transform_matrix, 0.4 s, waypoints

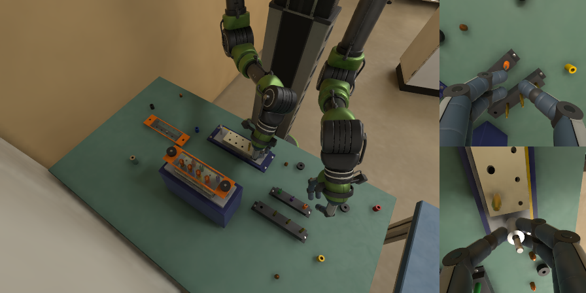R 404 136 54, -13 4 -99, -99 8 14, 10, tips 0 -14 145, 12 12 146, -12 13 146. L 501 357 125, 0 0 -100, 73 68 0, 13, tips 0 16 146, 12 -15 147, -12 -14 146. Base. Camera 825 255 763, -43 -31 -85, -56 83 -2
right matrix: -0.082 -0.987 -0.135 0.404 -0.996 0.078 0.038 0.136 -0.027 0.137 -0.990 0.054; gripper: 0.010; thumb: 0.000 -0.014 0.145; index: 0.012 0.012 0.146; middle: -0.012 0.013 0.146
left matrix: -0.679 0.735 -0.002 0.501 0.735 0.679 0.000 0.357 0.001 -0.001 -1.000 0.125; gripper: 0.013; thumb: 0.000 0.016 0.146; index: 0.012 -0.015 0.147; middle: -0.012 -0.014 0.146
base: 0.000 0.000 0.000

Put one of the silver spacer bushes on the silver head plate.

right gripper: 0.011; thumb: 0.000 -0.016 0.145; index: 0.012 0.014 0.146; middle: -0.012 0.014 0.146
left matrix: -0.666 0.746 -0.003 0.504 0.746 0.666 -0.001 0.354 0.001 -0.003 -1.000 0.133
